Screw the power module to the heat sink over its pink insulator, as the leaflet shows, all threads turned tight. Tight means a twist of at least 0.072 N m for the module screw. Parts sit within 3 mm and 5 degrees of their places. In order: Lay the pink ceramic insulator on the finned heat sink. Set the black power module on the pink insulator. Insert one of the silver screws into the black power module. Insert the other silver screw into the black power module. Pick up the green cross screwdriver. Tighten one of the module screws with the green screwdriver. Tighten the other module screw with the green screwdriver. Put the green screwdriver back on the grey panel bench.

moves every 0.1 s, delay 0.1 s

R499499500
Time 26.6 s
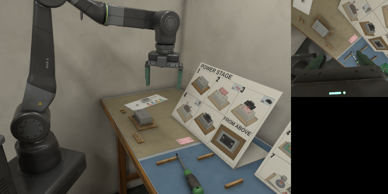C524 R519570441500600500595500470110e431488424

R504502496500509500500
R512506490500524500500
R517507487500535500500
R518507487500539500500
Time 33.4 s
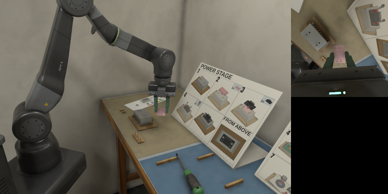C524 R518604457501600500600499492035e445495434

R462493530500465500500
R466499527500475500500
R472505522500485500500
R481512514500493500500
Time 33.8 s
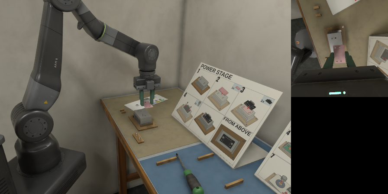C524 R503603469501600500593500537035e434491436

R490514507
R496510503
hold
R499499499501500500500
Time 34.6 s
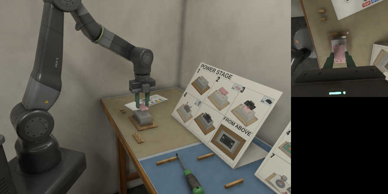C524 R499607472501600500591499540035e433492438

R500512500
R499511499
R499509499
R499507500
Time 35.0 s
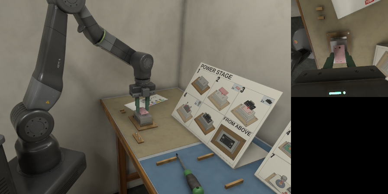C524 R499613472501600500591499540035e436493440

R499506500
R499506500
hold
hold
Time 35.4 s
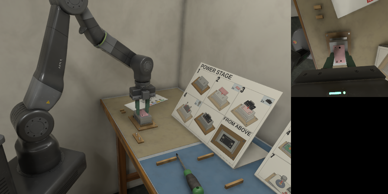C524 R499616472501600500591499540035e438494442

hold
hold
R499500499500500500513
hold
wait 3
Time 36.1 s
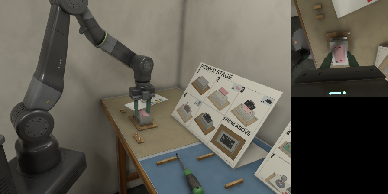C524 R499616472500600500591500540048e438494442

hold
R501488502
R505477506500501500514
R517479520501507500500
R529488534502513501500
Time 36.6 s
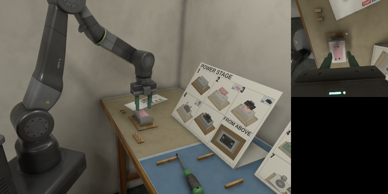C524 R501609474500600500592500539048e436493441

R535495542503519501500
R537498544505525501500
R537499544506529500500
R538500544506530499500
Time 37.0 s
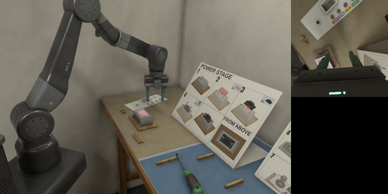C524 R517608493500600506600500507062e446500449

R540500543506531499500
R541501541506532498500
R543503538506531497500
R545503535506529497500
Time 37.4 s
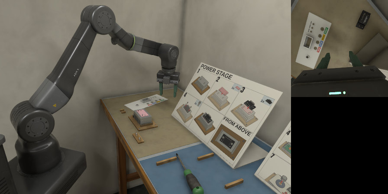C524 R535608511506599513592500461062e457511460

R547505530505526497500
R547506524503522497500
R543507517502515497500
R537508511502508498500
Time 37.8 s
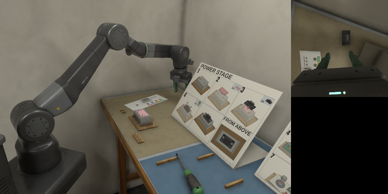C524 R555611524514598514572500430062e468527469

R528508506
R520508504
R510504502500500499500
hold
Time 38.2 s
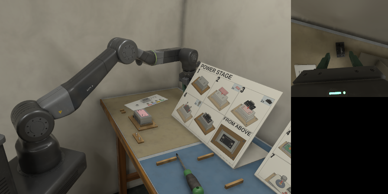C524 R567615527516598515569500427062e477542473

hold
hold
hold
R503506503500500500484
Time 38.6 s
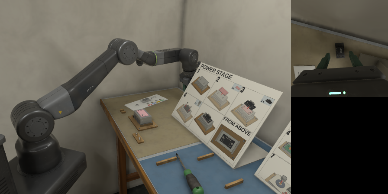C524 R567615527516598515569500427062e477543474

R506514505
R504519504
R501517501
R499513499
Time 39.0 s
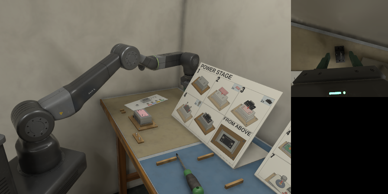C524 R569622529516598515569500427054e479549475

R499509499
R499504499
hold
hold
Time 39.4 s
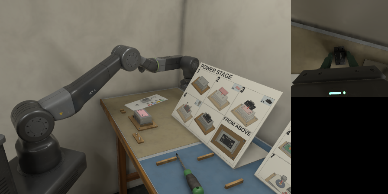C524 R569625529516598515569500427046e480550476

hold
hold
R499498500500500500460
R499498499500500500460
R498499499500500500460
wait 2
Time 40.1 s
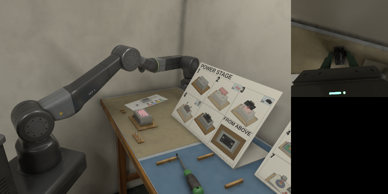C524 R569625529516598514569500427046e480550476

R499499500500500500469
hold
hold
R499499499
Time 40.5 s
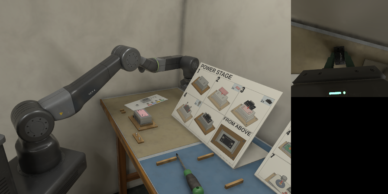C524 R569625529516598515569500427031e480551476

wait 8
R493485495
R485471491500502500500
R473460488501513499500
R462462485500525500500
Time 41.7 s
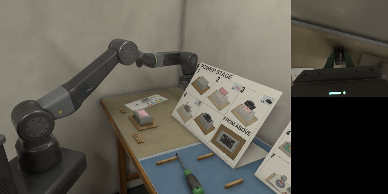C524 R565618526517598514566500425031e477543474

R454468478500534500500
R451478469500540500500
R452485463500544501500
R454490461500546501500
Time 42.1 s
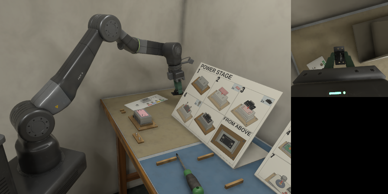C524 R545605515522597504518500402031e461519467

R456494460500546501500
R456496458499545500500
R456497456499545500500
R455498455500545501500
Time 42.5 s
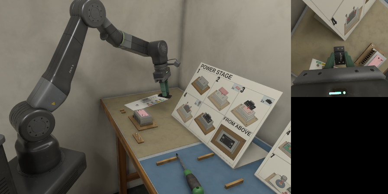C524 R526603498520597490451501413031e448505458

R455499455500541501500
R457500457500535501500
R462502462500524501500
R469505468499514500500
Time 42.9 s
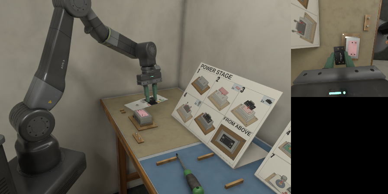C524 R508603479511598482412501453031e438496448

R478510479499506500500
R486513488
R494509494
hold
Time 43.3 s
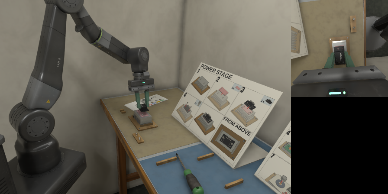C524 R499608470509598480408500460031e433493443

hold
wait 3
R500499501
hold
hold
